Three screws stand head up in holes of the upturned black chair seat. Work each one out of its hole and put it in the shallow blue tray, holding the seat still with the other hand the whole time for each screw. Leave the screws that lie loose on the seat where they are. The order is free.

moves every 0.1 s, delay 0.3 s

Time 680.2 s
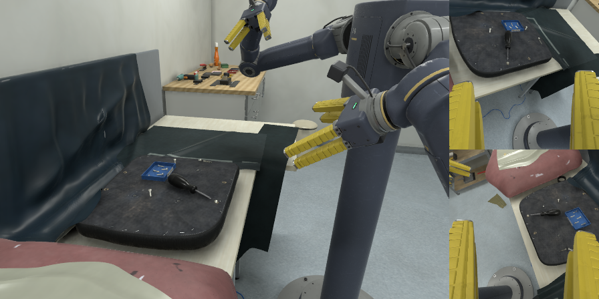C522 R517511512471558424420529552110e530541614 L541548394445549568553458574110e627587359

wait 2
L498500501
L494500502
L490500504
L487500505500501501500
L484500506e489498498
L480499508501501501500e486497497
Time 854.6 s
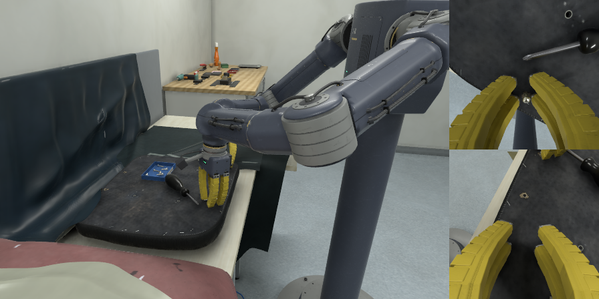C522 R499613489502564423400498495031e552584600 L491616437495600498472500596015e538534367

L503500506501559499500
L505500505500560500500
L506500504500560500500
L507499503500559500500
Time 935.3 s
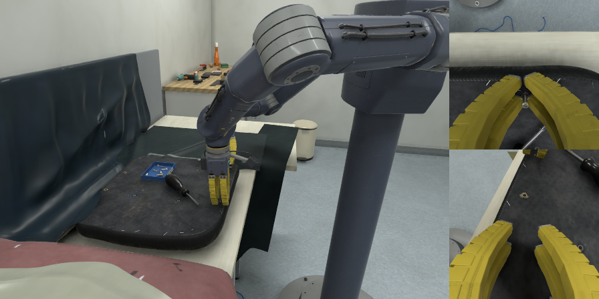C522 R499613489502564423400498495031e552584600 L498617439505600500509500400003e527507376

L493498505500441501500
L492498503500440501500
L493501501500440501500
L494502500501441500500
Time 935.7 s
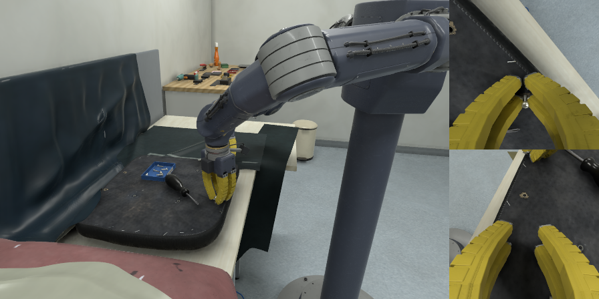C522 R499613489502564423400498495031e552584600 L497616441503600504581500442003e529514373

L493501499500441500500
L493501496500440500500
L494501495500440501500
L495501494500440501500e506513496
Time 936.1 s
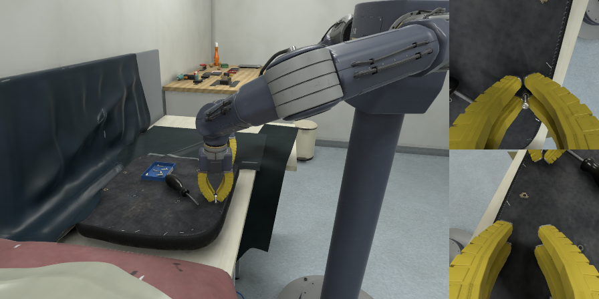C522 R499613489502564423400498495031e552584600 L493616442499600505596500527002e532522370

L496500494499440500500
L498500493500441500500
L500501492500441500500
L501501492500440500500
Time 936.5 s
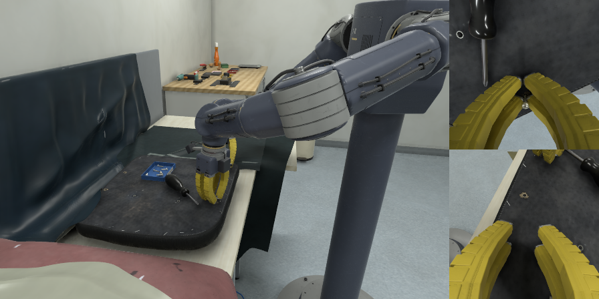C522 R499613489502564423400498495031e552584600 L491616440495600503549500587002e535527369

L502500493499440500500
L505500494499440500500
L506501496500441500500
L507501497500441500500
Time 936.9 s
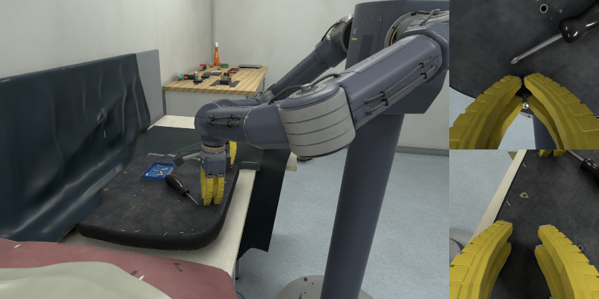C522 R499613489502564423400498495031e552584600 L491616436496600498453500588002e538536367

L507500498499441500500
L507500500499441500500
L507501502500441500500
L507501503500443500500
